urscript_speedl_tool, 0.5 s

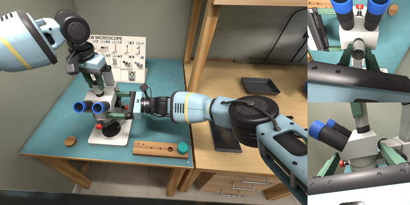R -168 431 392, -100 1 4, 4 -3 100, 102. L -215 347 412, 0 100 4, -97 -1 26, 32. Base. Head 3 47. Camera 648, 0 73 68, 100 0 0

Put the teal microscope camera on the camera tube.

speedl(in_tool([0.000, 0.001, -0.022, 0.00, 0.00, 0.00]), a=5) # right
rq_move(18) # right
speedl(in_tool([0.000, -0.002, -0.024, 0.00, 0.00, 0.00]), a=5) # left
rq_move(158) # left
set_base([0.000, 0.000, 0.000])
set_head([0.00, 0.00])
